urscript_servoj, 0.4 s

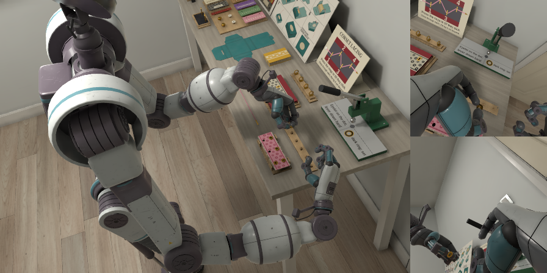R joints 15 13 2 78 131 -71 -55, 600 -140 124, 1 100 -2, 71 1 71, 10, tips 24 37 133, 26 80 135, 8 54 93. L joints 21 13 -24 120 22 -91 87, 569 -20 139, -1 -74 -67, -73 -45 51, 1, tips 25 -42 133, 27 -72 135, 9 -55 80. Torso joints 557. Base. Camera 189 -1028 1293, 6 69 -72, 95 -26 -17
servoj([0.2682, 0.2277, 0.0311, 1.3588, 2.2838, -1.2352, -0.9554]) # right
rq_move(233) # right
set_thumb([0.024, 0.037, 0.133]) # right
set_index([0.026, 0.080, 0.135]) # right
set_middle([0.008, 0.054, 0.093]) # right
servoj([0.3734, 0.2199, -0.4171, 2.0863, 0.3775, -1.5953, 1.5219]) # left
rq_move(252) # left
set_thumb([0.025, -0.042, 0.133]) # left
set_index([0.027, -0.072, 0.135]) # left
set_middle([0.009, -0.055, 0.080]) # left
set_torso([0.557])
set_base([0.000, 0.000, 0.0000])

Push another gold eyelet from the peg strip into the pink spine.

set_thumb([0.024, 0.036, 0.134]) # right
set_index([0.026, 0.081, 0.135]) # right
set_middle([0.008, 0.055, 0.093]) # right
servoj([0.2676, 0.2274, -0.2904, 2.0489, 0.6342, -1.3565, 1.4937]) # left
rq_move(255) # left
set_thumb([0.025, -0.046, 0.131]) # left
set_index([0.028, -0.067, 0.133]) # left
set_middle([0.009, -0.056, 0.079]) # left
set_base([0.000, 0.000, -0.0003])
